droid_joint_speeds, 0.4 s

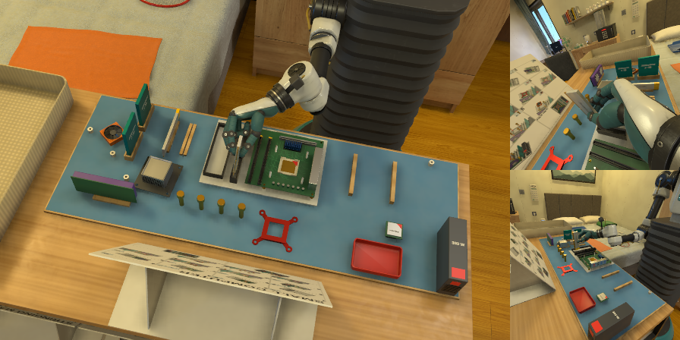R joints 8 0 84 -60 -48 131, 562 -326 125, 85 -5 -53, 1 -99 11, 2, tips 15 37 125, 24 55 125, 6 54 125, -10 42 56, -22 42 51. Torso joints 454. Base. Camera 1260 -193 1113, -55 -7 -83, -20 98 5

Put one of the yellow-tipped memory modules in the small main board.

[0.61, -0.06, -0.44, 0.42, -0.58, -0.77, 1.00, 0.000, 0.000, 0.000, 0.000, 0.000, 0.000, 0.000, 0.000, 0.000, 0.000, 0.000, 0.000, 0.000, 0.000, 0.000, 0.000, 0.000, 0.000, 0.000]
